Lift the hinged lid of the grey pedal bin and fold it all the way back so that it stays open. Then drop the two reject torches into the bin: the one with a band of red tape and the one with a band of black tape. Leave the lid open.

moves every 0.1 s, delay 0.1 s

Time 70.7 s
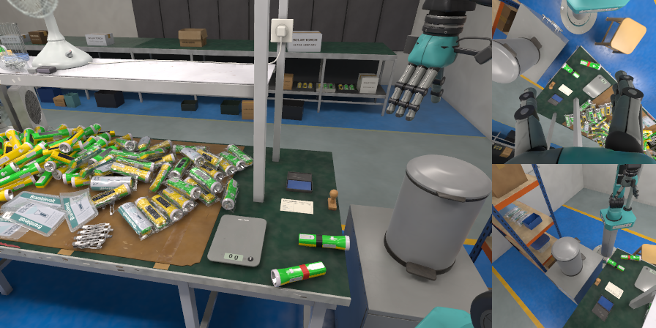C531 R583550387500600500418500442106t500436622i519562623m500562623r481562623

hold
R501504505501504500500t500503500i500496500m500496500r500496500
R502512514503509501500t500507500i500493500m500493500r500493500
R505521525504516502500t500510500i500490500m500490500r500490500
R508529533506523503500t500511499i500490499m500490499r500490499
R512534538507528503500t500509499i500490499m500490499r500490499
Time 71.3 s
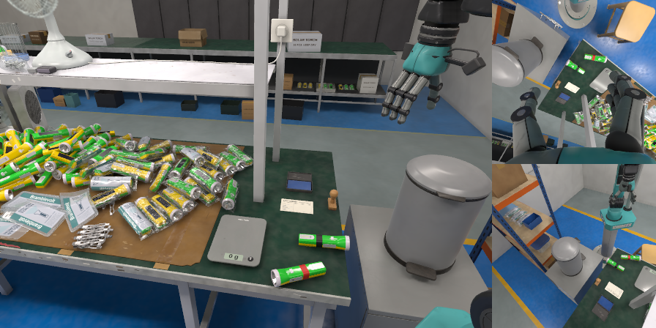C531 R584556395499600504410501456095t500444622i519554624m500554624r481554624

R516535538508529504500t500508500i500496500m500496500r500496500
R519536537509530504500t500506500i500496500m500496500r500496500
R521534534509530504500t500499501
R523534532509530505500t500507501i500492500m500492500r500492500
R526533529509530505500t500498499i500498500m500498500r500498500
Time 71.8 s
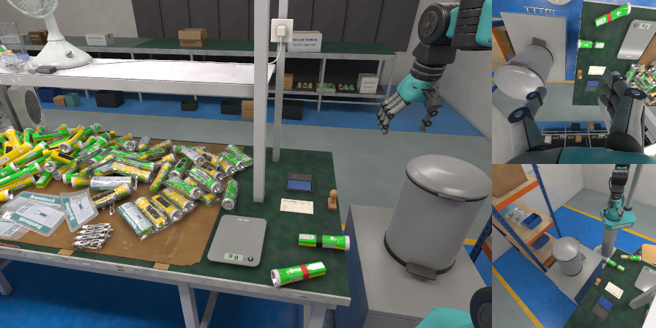C531 R593574414498598519400496508079t500451623i519545623m500545623r481545623

R528533526509530506500t500502499
R530532523509529506500t500503499i500499500m500499500r500499500
R531532521509529506500t500502499i500501500m500501500r500501500
R532532519510529507500
R534532516510529507500
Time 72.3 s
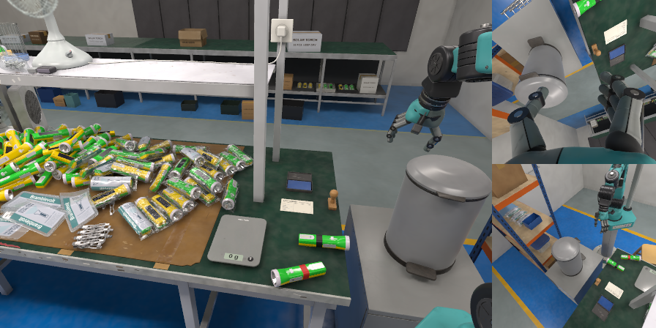C531 R606589426501594533416483552073t500455622i519543623m500543623r481543623

R535531513510529507500
R535531510511529507500
R536531507511528508500
R536532504512528509500
R537532502512528509500
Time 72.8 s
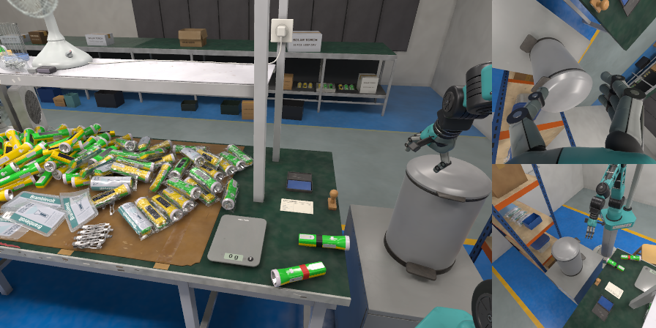C531 R625606433510588547456461581074t500455621i519543623m500543623r481543623

R537532498513527509500
R536532495513527509500
R535532491513526509500
R534531488514525509500
R528526487512521508500
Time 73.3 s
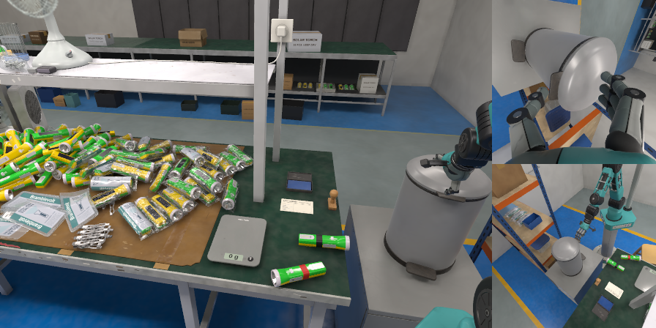C531 R646624431523577559510438578074t500455621i519543623m500543623r481543623

R519519490509515506500
R511511494506509503500
R506505496503505502500
R502502498
hold
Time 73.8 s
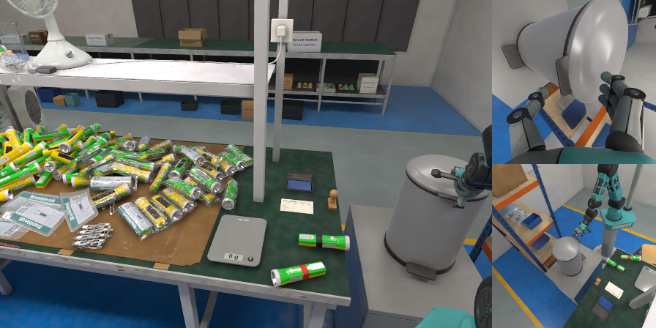C531 R653631427529572563531431565074t500455621i519543623m500543623r481543623

hold
hold
R501506507
R502513514
R502517517
R503515517501499499500
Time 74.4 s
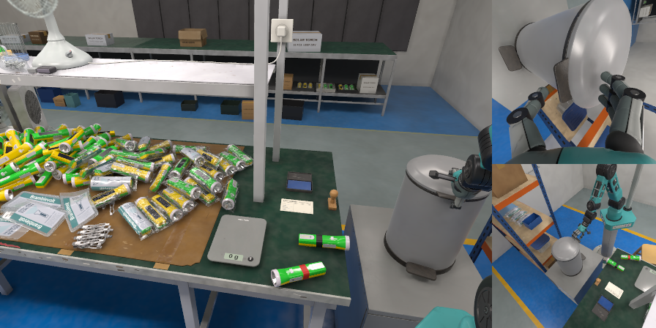C531 R654635431529572563531431565074t500455621i519543623m500543623r481543623

R504511516
R505505514
R504497509
R502492505
R501488502
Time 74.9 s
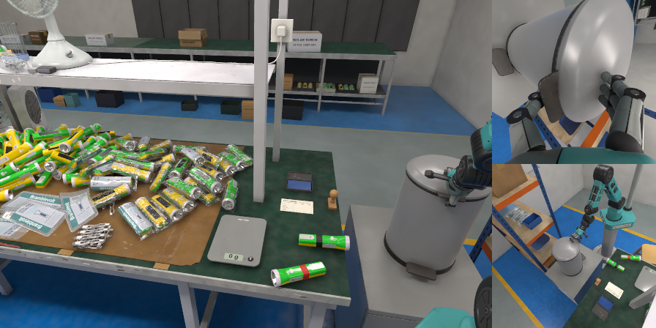C531 R656638438529571564530430565074t500455621i519543623m500544623r481543623

R500486501
R500480500t500501501
R500474501
R501464503501500500500
R503457506
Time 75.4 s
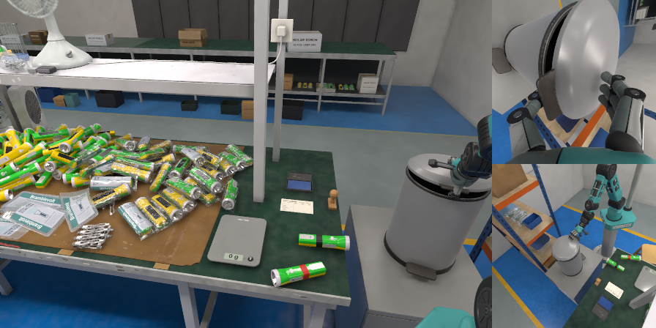C531 R656627438529571564529430565075t500454622i519543623m500544623r481543623

R505450510503500499500
R507448514504500498500t500502500
R509449518504500498500
R510451522504500498500
R512453526505500498500
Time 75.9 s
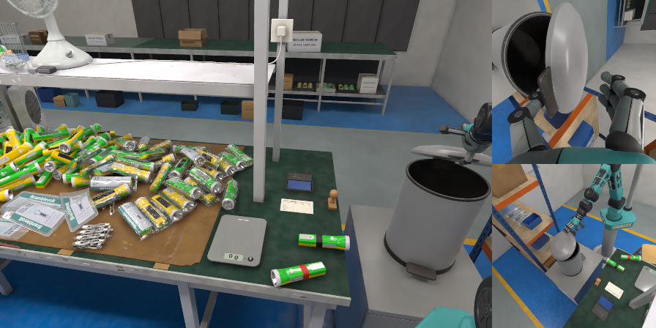C531 R659602445531567568528426561074t500455622i519543623m500544623r481543623

R513455529506500497500
R515459533506500497500t500502500
R516462536506500497500
R518467539506500498500
R519470542506500498500
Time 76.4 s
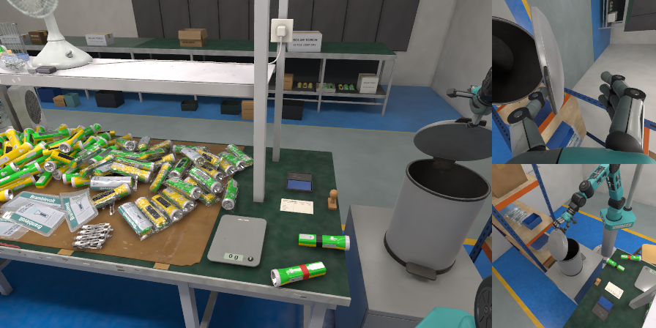C531 R667580462534558574524419553074t500455622i519543623m500544623r481543623

R521475545505500497500t500502500
R521480546505500497500
R521485545504500498500
R520490543504500499500
R517494536
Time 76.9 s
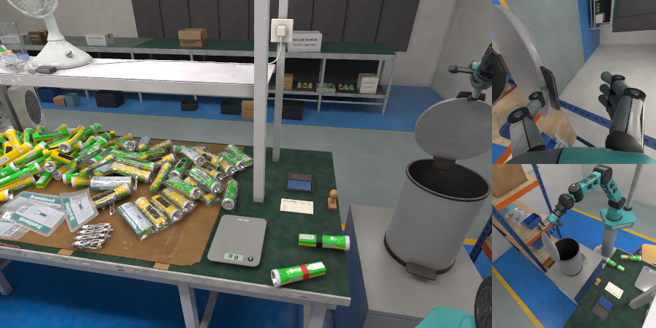C531 R677569484535552578521415547073t500456622i519543623m500544623r481543623

R513497529502500499500
R510498521
R507500516t500499500
R504500508
hold
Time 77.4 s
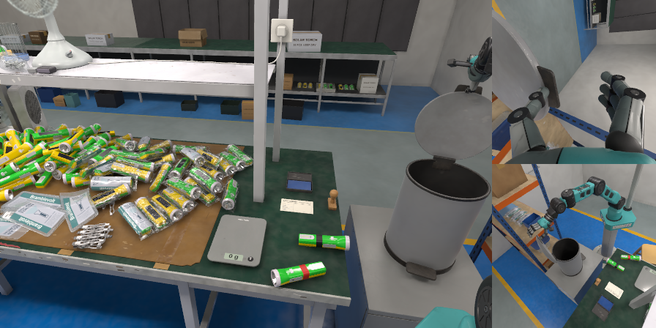C531 R683567496536550579521413546073t500456622i519543623m500544623r481543623

hold
hold
R492504492t500505500i500496500m500496500r500497500
R482507480t500506501i500498500m500498500r500498500
R469510470499499500500t500513500i500494500m500494500r500494500
R462515467497498500500t500521498i500490500m500490500r500490500
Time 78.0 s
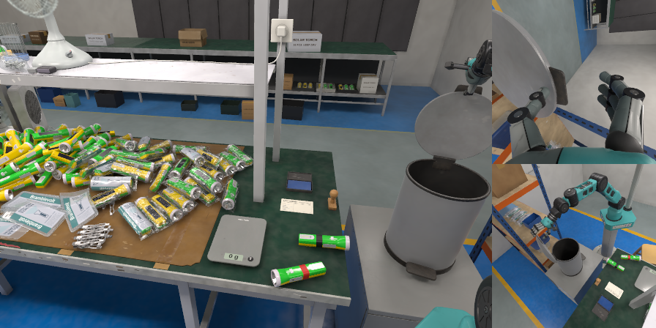C531 R678569491536550579520413546069t500457622i519541623m500542623r481542623

R457518466495497500500t500498500i500499500m500499500r500499500
R457519467493496500500t500495500i500501500m500501500r500501500
R456520469492495501500t500491500i500504500m500504500r500504500
R456521470491495501500r500502500
R456522470491495501500
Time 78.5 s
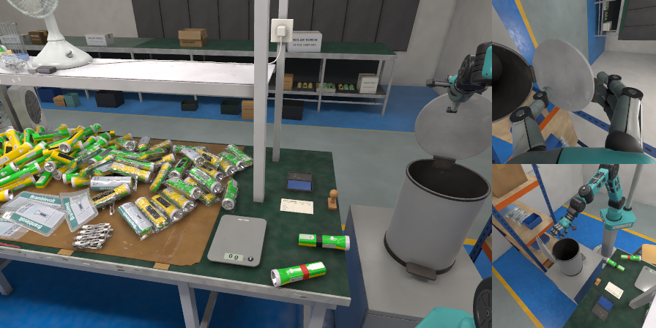C531 R656579475530558576517419555063t500461622i519539623m500539623r481539623

R456521471490495501500
R456521472489494501500t500499500
R456522473489494501500
R456523473489493501500
R455523473488493501500
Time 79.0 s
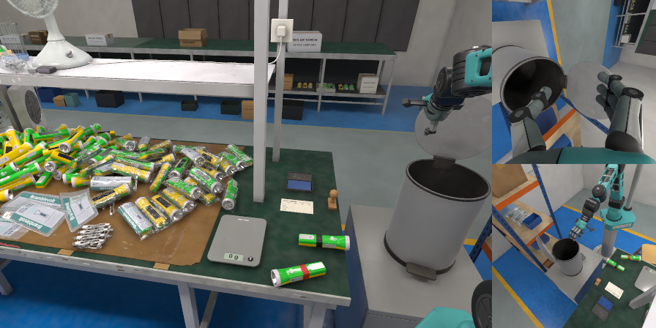C531 R633591459522571567512430570065t500459622i519539623m500539623r481539623

R456523473488493501500
R456523474488493501500
R456524474488493502500
R455525474487493502500
R455525474487493501500
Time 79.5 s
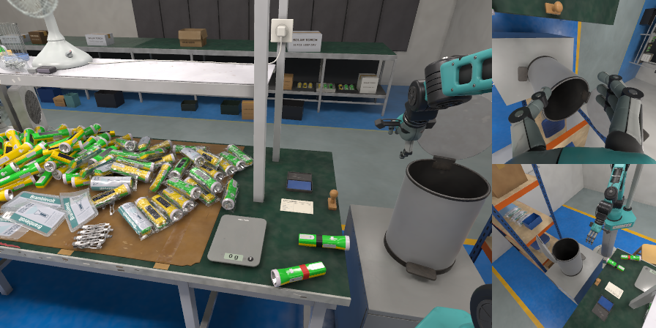C531 R610603445513584553503447585066t500459622i519539623m500540623r481539623

R455525475488492501500
R456525475488493501500
R457525475488493501500
R456526475488493501500
R456527476488493502500
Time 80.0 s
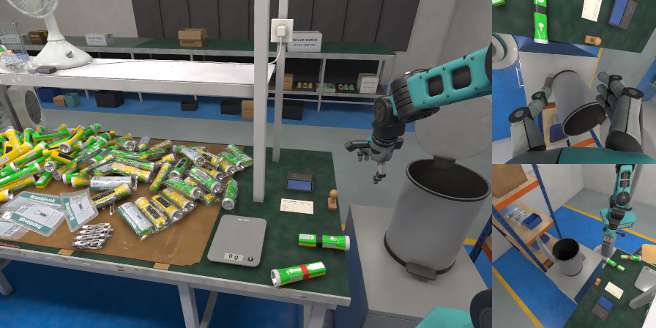C531 R587616431507594534492466594066t500459622i519539623m500540623r481539623

R456527476489493502500
R456527476489494501500
R456528476490494501500
R457529476490494501500
R458529476491495501500
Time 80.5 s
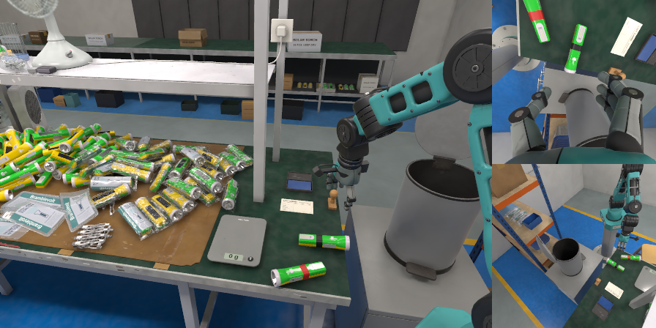C531 R564631418502599516481484597066t500459622i519539623m500540623r481539623

R457530477492495501500
R457531477493495501500
R458532477493496501500
R460534477494497501500
R462535479
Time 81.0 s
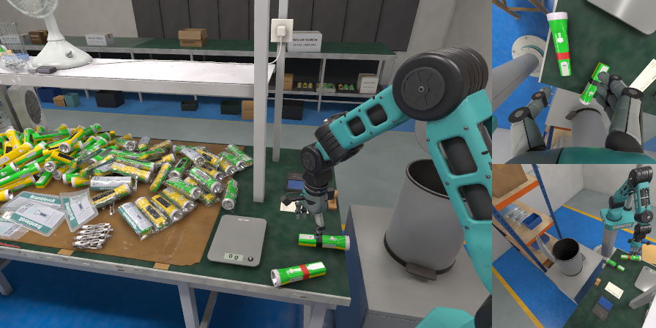C531 R544645407501600504474497596066t500459622i519539623m500540623r481539623

R466536481
R472534484
R481529490
R489522494
R495514498
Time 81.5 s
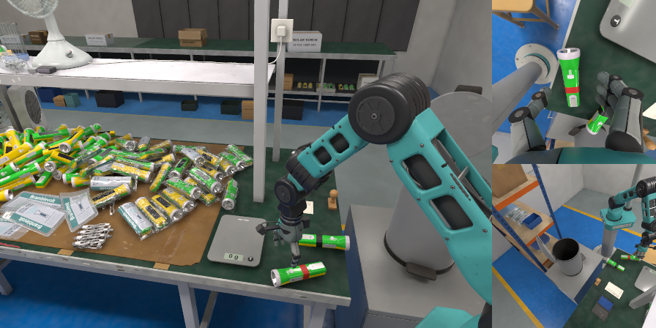C531 R527664398500600501473499596066t500459622i519539623m500540623r481539623

R498507499
hold
hold
hold
R506510500499499500500t500504500i500497500m500497500r500497500
R512520501t500505500i500495500m500495500r500495500
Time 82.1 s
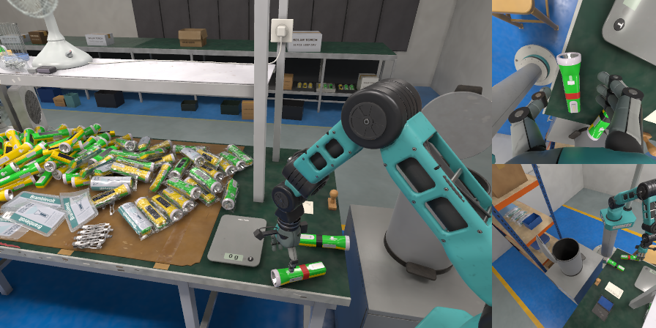C531 R526666397500600501473499596066t500459622i519539623m500540623r481539623

R517527502
R516528502499500500500i500495500m500495500r500495500
R514528502t500505500i500495500m500495500r500495500
R510524502i500495500m500495500r500495500
R506520502t500505500i500495500m500495500r500495500
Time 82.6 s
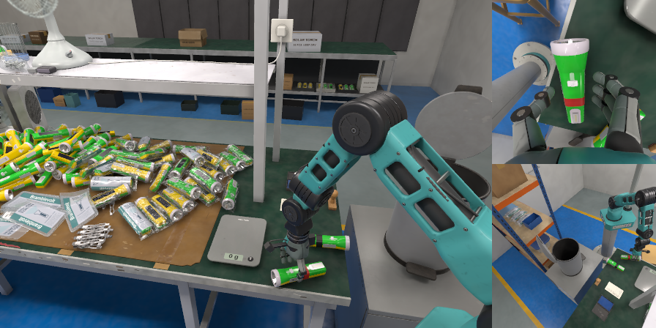C531 R534680398500600499472501596053t500465622i519533623m500533623r481533623

R504516501t500505500i500495500m500495500r500495500
R502510501t500505500i500495500m500495500r500495500
Rt500505500i500495500m500495500r500495500
Rt500505500i500495500m500495500r500495500
Rt500505500i500495500m500495500r500495500
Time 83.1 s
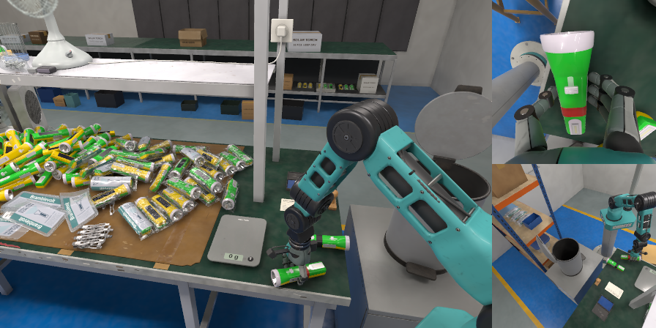C531 R535686399500600499472501596042t500470622i519527623m500527623r481527623

Rt500505500i500495500m500495500r500495500
Rt500505500i500495500m500495500r500495500
Rt500501500i500499500m500499500r500499500
Rt500507498i500497499m500497499r500497499
Rt500514496i500494498m500494498r500494498
Rt500519494i500491497m500491497r500491497
R500499500
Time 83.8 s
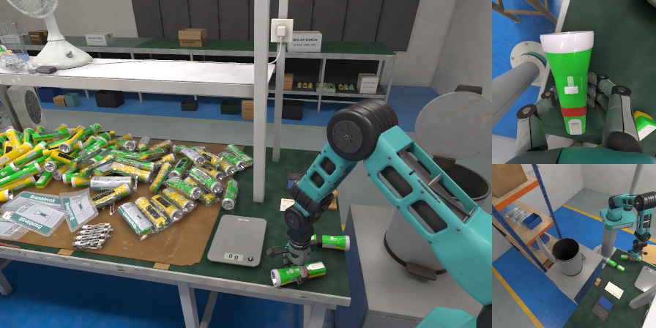C531 R535686399500600499472501596033t500474622i519522623m500522623r481522623

R500492499501499500500i500491498m500491498r500491498
R500483499
R500472500
R502463502
R504456502
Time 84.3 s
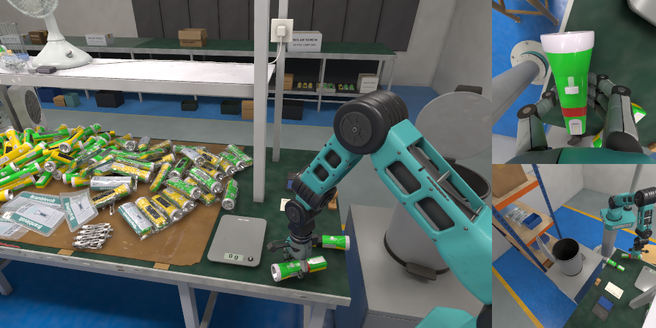C531 R535678399500600500471500596032t500475621i519522623m500522623r481521623

R506454503
R507461503
R506472503
R504486502
R501495501
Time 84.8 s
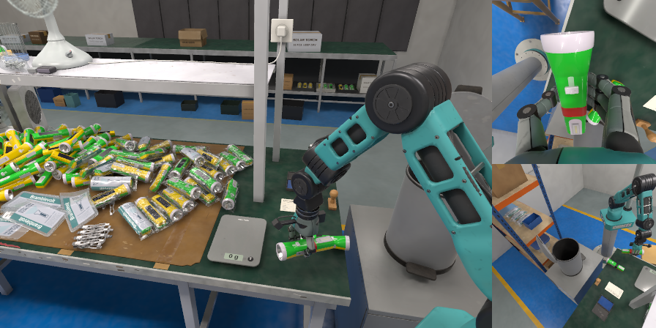C531 R538659400500600500471500596032t500475621i519522623m500522623r481521623

hold
hold
R507489504500501500500
R516478508
R528470514500502500500
R537470517500502500500
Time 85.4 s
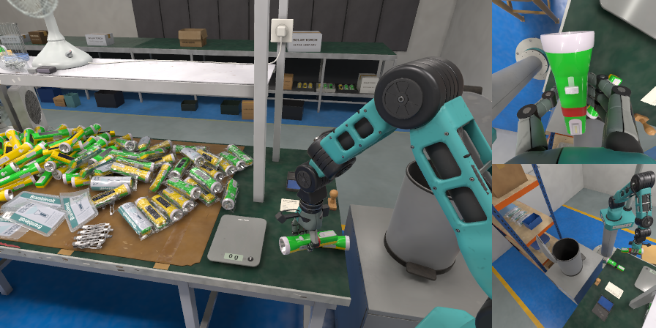C531 R540655401500600500472500596032t500475621i519522623m500522623r481521623

R544471520500503500500
R545473521500503500500
R546475523500503500500
R547476523500503500500
R547478523500504500500
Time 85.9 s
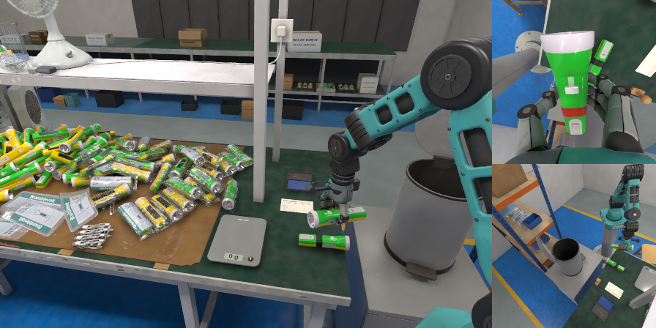C531 R563640412499600500476500597032t500475621i519522623m500522623r481521623

R547480523500504499500
R549482523500504499500
R549482524500504500500
R549483524500504500500
R549485524500504499500
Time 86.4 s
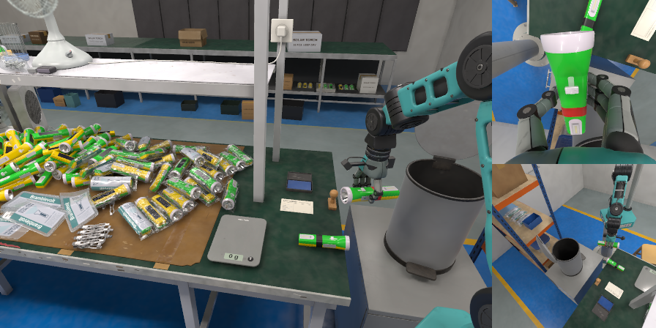C531 R588629424499600500483500599032t500475621i519522623m500522623r481521623

R549487524500504499500
R550488524500504500500
R550490524500504500500
R551492524500504500500
R551495524500503500500
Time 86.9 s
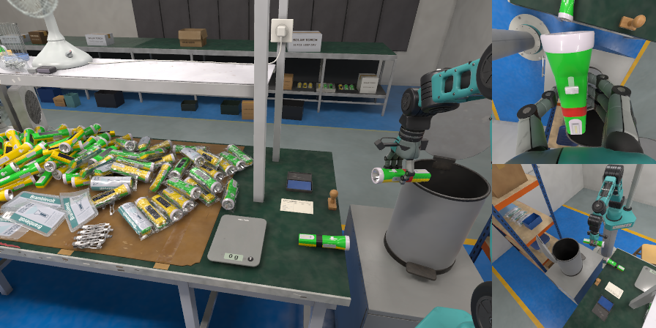C531 R614622437499600500490500600032t500475621i519522623m500522623r481521623

R551497524500503499500
R550501525500503499500
R550504525500503500500
R550510524
R549516523501501500500
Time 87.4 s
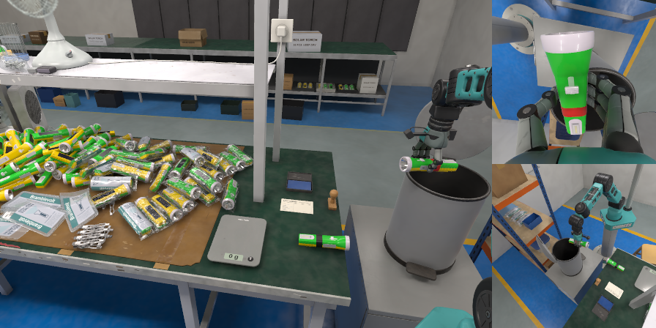C531 R640622450500600500496500600032t500475621i519522623m500522623r481521623

R544524521
R539530518
R529535514500500499500
R521535510
R512533506
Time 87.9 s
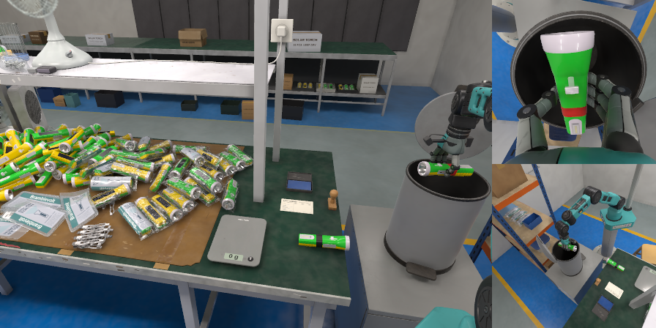C531 R662634460499600500497500600032t500475621i519522623m500522623r481521623

R507529503
R503523502
R502518501
R500510500
hold
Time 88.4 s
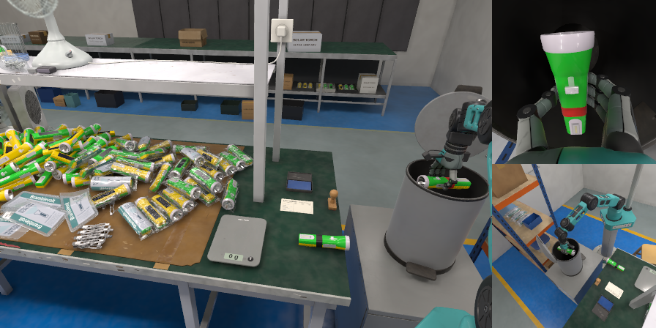C531 R666648462500600500497500600032t500475621i519522623m500522623r481521623

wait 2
Rt500509498i500495499m500495499r500495499
R500498500t500499500i500499500m500499500r500499500
Ri500501500m500501500r500501500
hold
Rt500500499i500501500m500501500r500501500
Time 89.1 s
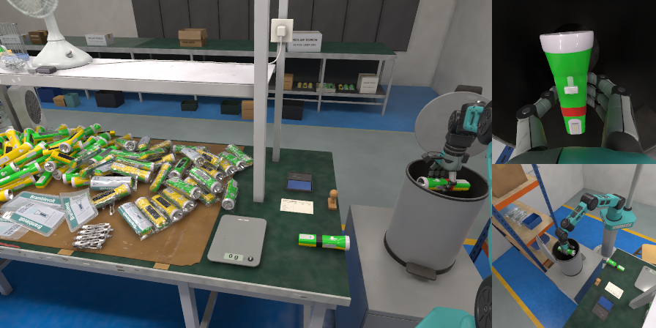C531 R665649462500600500497500600034t500473622i519522623m500522623r481522624

Rt500499500i500502500m500502500r500502500
Rt500495500i500505500m500505500r500505500
R500496500t500492501i500509500m500509500r500510500
R499485500t500489500i500511500m500512500r500512500
R495472499t500488500i500512500m500513500r500513500
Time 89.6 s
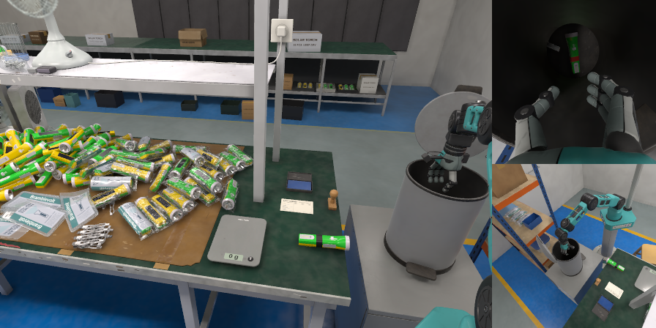C531 R665649462500600500497500600040t500471622i519526624m500526623r481525624

R487459497500501500500t500492500i500509500
R478454494500502500500
R466458491500502500500
R457468489499502500500
R449480487499503501500
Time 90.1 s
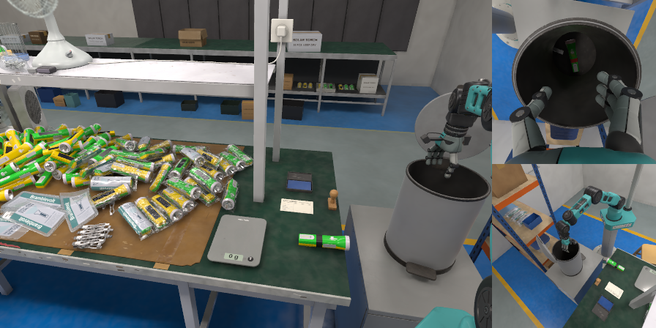C531 R657630459500600501499499600065t500459622i519539624m500539624r481539624

R447490486500503501500
R445498486500503500500
R445504486500503500500
R445510486500503500500
R446512486500503500500
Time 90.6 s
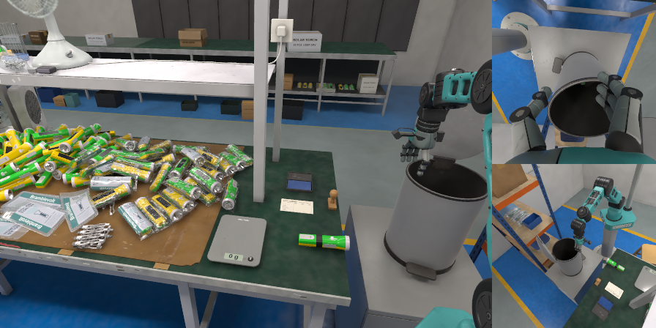C531 R629625452500600500504500600066t500459622i519539624m500540623r481540624

R447515486499503500500
R448518486500504501500
R448520487500504501500
R449521487500503500500
R450524487500503500500
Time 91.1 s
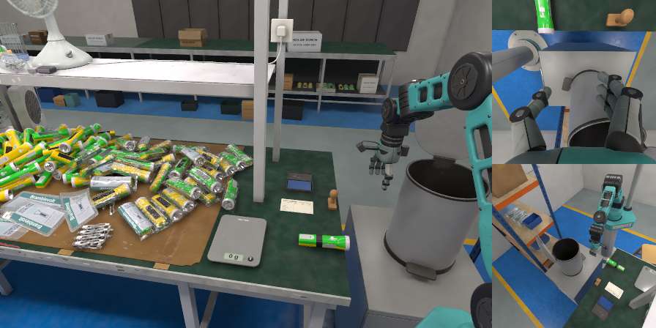C531 R602633445500600500510500599066t500459622i519539624m500540623r481540624

R450525487500503501500
R451527487
R452528487500502500500
R454530488500502500500
R456532488500502500500
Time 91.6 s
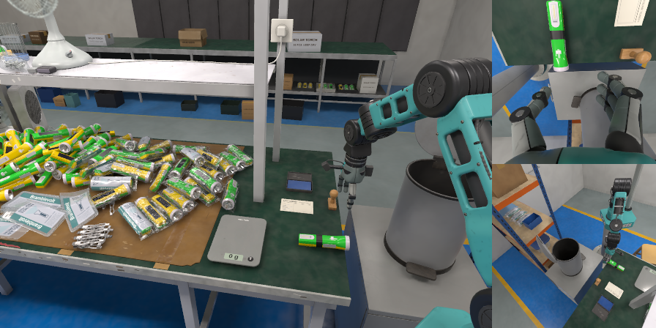C531 R576646438500600500515500599066t500459622i519539624m500540623r481540624

R460533489
R466531491
R476527495
R486521497
R494513498
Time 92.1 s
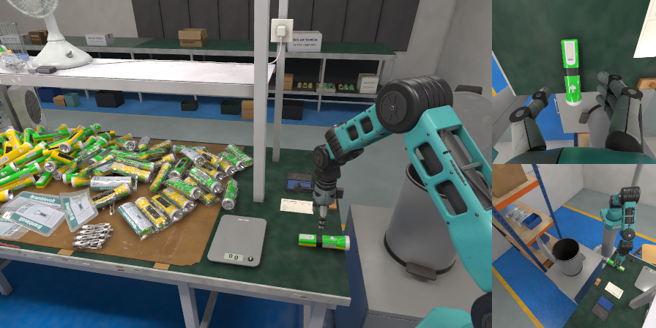C531 R558661433500600500517500599066t500459622i519539624m500540623r481540624

R497506499
hold
hold
hold
R506509499t500503500i500498500m500498500r500498500
R512519498t500505500i500496500m500496500r500496500
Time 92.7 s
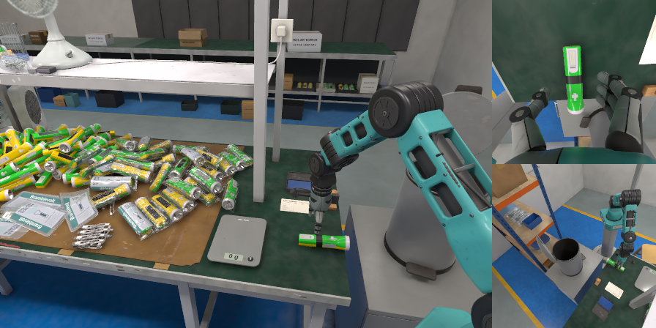C531 R555666433500600500517500599066t500459622i519539624m500540623r481540624

R516527497
R516528497i500496500m500496500r500496500
R514527497i500496500m500495500r500496500
R511524498t500504500i500495500m500495500r500495500
R507520499t500504500i500495500m500495500r500495500
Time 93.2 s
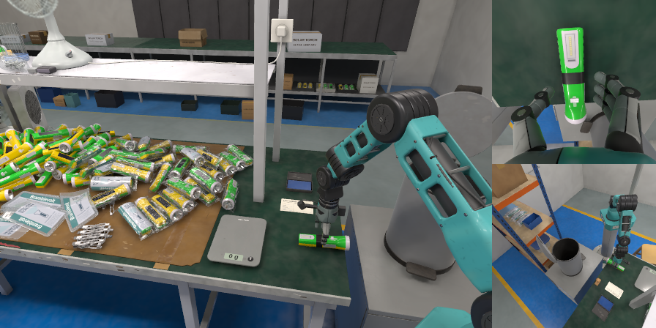C531 R562677432500600500517500599057t500463622i519535624m500536623r481536624

R504516499t500504500i500495500m500495500r500495500
R501509499t500505500i500495500m500495500r500495500
Rt500505500i500494500m500495500r500494500
R500500500t500505500i500494500m500494500r500494500
Rt500505500i500494500m500494500r500494500
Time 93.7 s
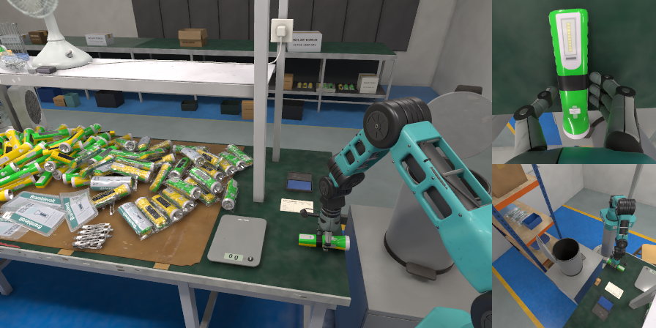C531 R564685431500600500517500599046t500468622i519528624m500529624r481529624

Rt500506500i500494500m500494500r500494500
Rt500506500i500494500m500494500r500494500
Rt500501499i500494499m500494499r500494499
Rt500505499i500497499m500498499r500497499
Rt500512497i500495498m500495498r500495498
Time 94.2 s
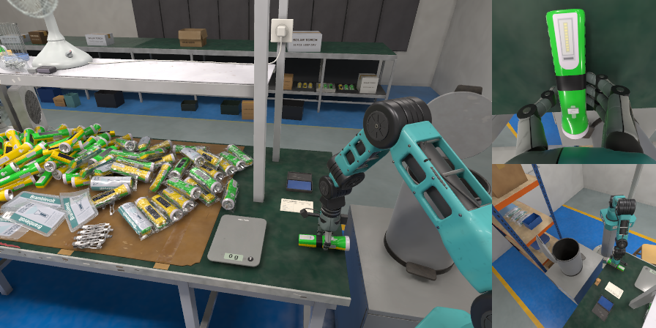C531 R564685431500600500517500599034t500473622i519521624m500521624r481521624

Rt500519494i500493498m500493498r500493498
R500499500t500520494i500492498m500492498r500492498
R500493500i500491498m500491498r500491498
R500484501i500490497
R500472501r500490497
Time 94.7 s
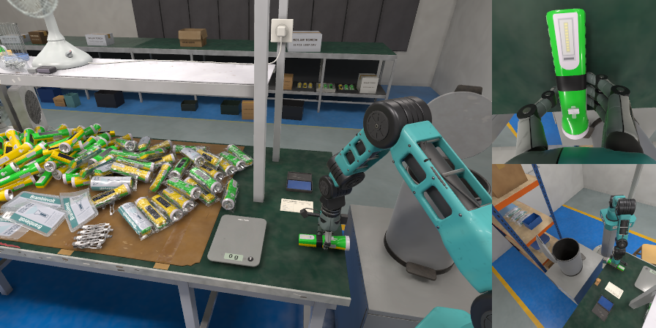C531 R564685431500600500517500599032t500474622i519521623m500521623r481521623

R502463501
R505456501
R507454502
R507461502
R506472502
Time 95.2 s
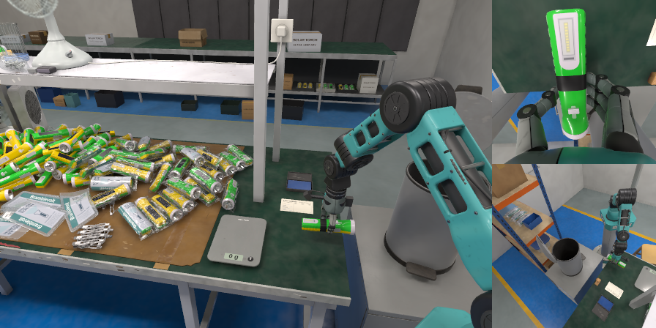C531 R566668431500600500517500599032t500475622i519521623m500521623r481521623

R504486502
R502495501
hold
R500500500500501500500
hold
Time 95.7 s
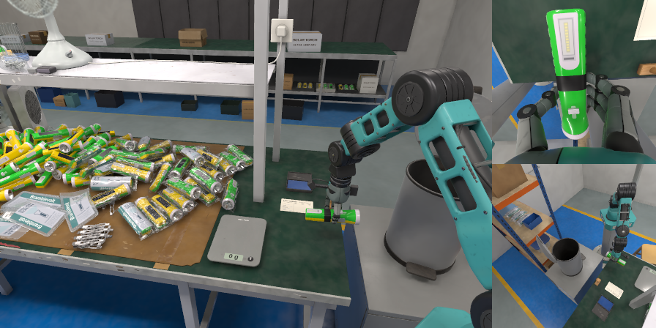C531 R568658432500600500517500599032t500475622i519521623m500521623r481521623

hold
R506488502
R514475504
R527466508
R537465511
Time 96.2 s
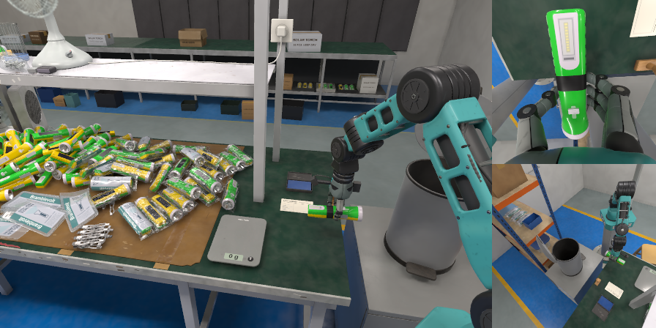C531 R570653433500600500517500598032t500475622i519521623m500521623r481521623

R544466513
R546468513
R548471514
R549472514
R550475514
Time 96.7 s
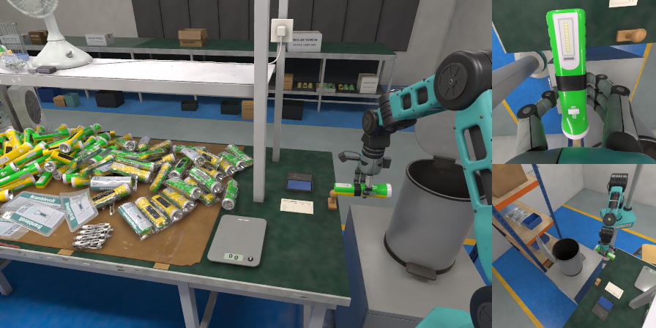C531 R592636439500600500517500598032t500475622i519521623m500521623r481521623

R551477514
R552480515
R552482515
R553485515
R554488516
